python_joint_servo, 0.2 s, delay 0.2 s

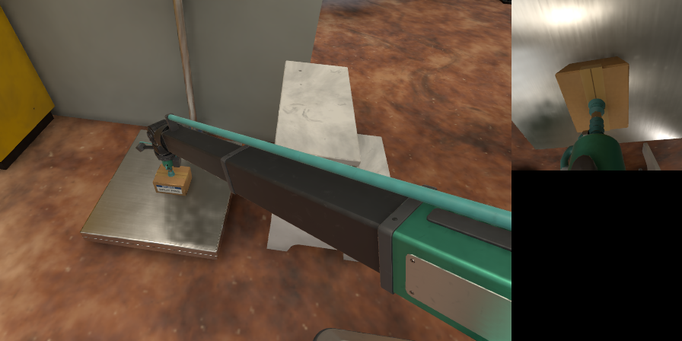R joints -48 65 308 308 0 -65 132, 715 737 141, 0 0 -100, 99 10 0, 0. Torso joints 296. Camera 57 390 957, 66 5 -75, 13 -99 5
arm.servo_j([-0.837, 1.136, 0.308, 0.308, 0.001, -1.137, 2.306])
arm.gripper.move(0.000)
torso.move(0.296)

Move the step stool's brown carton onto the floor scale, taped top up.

arm.gripper.move(0.040)
